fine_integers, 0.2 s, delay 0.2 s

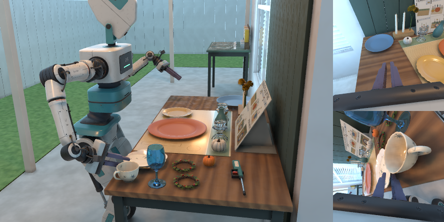R 282 -487 42, 57 68 -46, -29 -35 -89, 18. L 338 546 186, 81 -9 -57, -11 -99 0, 13. Base. Camera 734 -1699 679, -20 93 -31, 98 21 -3
28174,-48720,4226,-19534,7023,-4285,1816,33830,54564,18649,27377,-1509,14242,1270,0,0,0

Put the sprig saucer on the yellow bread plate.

28659,-48178,3962,-19499,7016,-4312,16,33821,54557,18649,27370,-1508,14255,1270,0,-1,3
